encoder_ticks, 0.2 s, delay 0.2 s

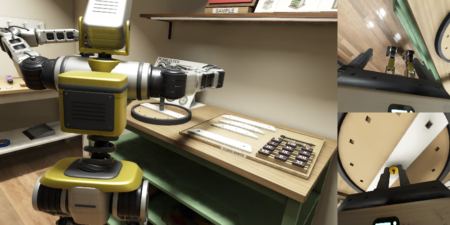R joints 89 41 -88 93 -91 91 -43, 481 -186 43, 0 0 -100, 100 9 0, 24. L joints 114 47 -91 117 -68 97 -109, 360 163 171, 0 0 -100, 0 -100 0, 110. Torso joints 345. Base. Camera -744 -204 388, 96 -2 -29, 1 -100 8
3062,2514,1043,3108,1018,3080,1559,24,3341,2582,1013,3375,1273,3153,809,110,345,0,0,2048

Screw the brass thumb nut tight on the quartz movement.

3071,2514,1032,3105,1026,3078,1837,19,3342,2581,1014,3375,1274,3154,809,110,345,0,0,2048
